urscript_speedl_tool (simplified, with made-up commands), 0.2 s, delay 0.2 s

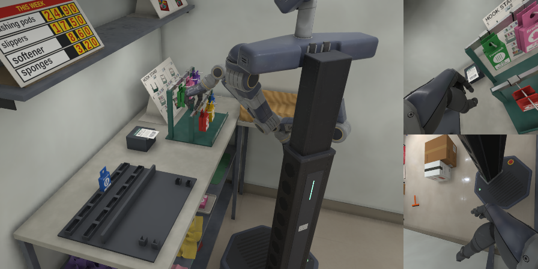R 539 966 1427, 87 43 25, -20 76 -62, 96, tips 15 -12 123, 21 106 124, 4 106 125, -13 107 122, -28 104 102. L -36 708 1457, -8 100 4, 97 9 -21, 6, tips 15 -32 125, 16 -62 126, 6 -44 74, -10 -40 66, -21 -40 59. Base. Camera 944, 1 51 86, 100 -1 0

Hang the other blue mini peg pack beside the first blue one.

right: speedl(in_tool([0.000, 0.000, -0.002, 0.00, 0.00, 0.00]), a=5)
right: rq_move(0)
right: set_thumb([0.000, 0.000, 0.000])
right: set_index([0.000, 0.000, 0.000])
right: set_middle([0.000, 0.000, 0.000])
right: set_ring([0.000, 0.000, 0.000])
right: set_little([0.000, 0.000, 0.000])
left: speedl(in_tool([-0.192, -0.130, 0.019, 0.00, 0.00, 0.00]), a=5)
left: rq_move(237)
left: set_thumb([0.000, 0.000, 0.000])
left: set_index([0.000, 0.000, 0.000])
left: set_middle([0.000, 0.000, 0.000])
left: set_ring([0.000, 0.000, 0.000])
left: set_little([0.000, 0.000, 0.000])
set_base([0.000, 0.000, 0.00])
